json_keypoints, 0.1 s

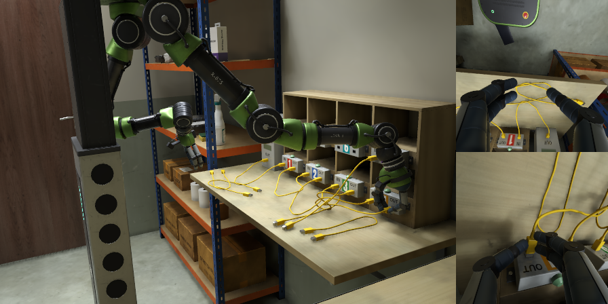R 665 -435 925, 10 31 -94, -28 92 28, 8, tips 0 -14 143, 12 11 146, -12 11 146. L 284 218 978, 27 0 -96, 0 100 0, 46, tips 0 32 145, 12 -32 146, -12 -31 146. Base. Camera -244 -1295 1402, 40 89 -23, 91 -42 -5
{"right": {"points": [653.5, -472.4, 1038.5, 669.0, -447.5, 921.3, 661.3, -421.8, 929.0], "thumb": [0.0, -14.1, 143.3], "index": [11.5, 11.0, 146.2], "middle": [-11.5, 10.8, 146.3]}, "left": {"points": [250.9, 217.3, 1093.1, 283.4, 250.7, 977.7, 283.6, 184.4, 977.6], "thumb": [0.0, 32.1, 145.0], "index": [11.5, -31.6, 146.1], "middle": [-11.5, -31.1, 146.3]}, "base": [0.0, 0.0, 0.000]}

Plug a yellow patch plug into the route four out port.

{"right": {"points": [657.0, -471.6, 1038.6, 671.8, -443.3, 922.4, 666.1, -424.6, 928.0], "thumb": [0.0, 11.4, 129.5], "index": [11.5, -11.8, 135.1], "middle": [-11.5, -12.2, 134.3]}, "left": {"points": [250.9, 217.4, 1093.1, 283.4, 250.8, 977.7, 283.6, 184.3, 977.6], "thumb": [0.0, 32.7, 145.1], "middle": [-11.5, -31.4, 146.3]}}
